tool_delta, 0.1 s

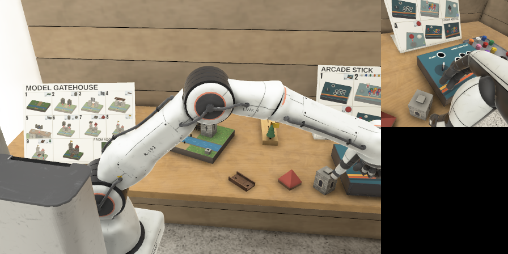R 469 674 831, -22 91 36, 84 -1 54, 71, tips 21 20 177, 34 112 178, 9 113 178, -14 57 93, -30 56 85. Base. Camera 794, -1 53 85, 100 1 0

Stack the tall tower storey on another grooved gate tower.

R502500513500500500501t500500500i500500500m500500500r500500500l500500500 B500500500
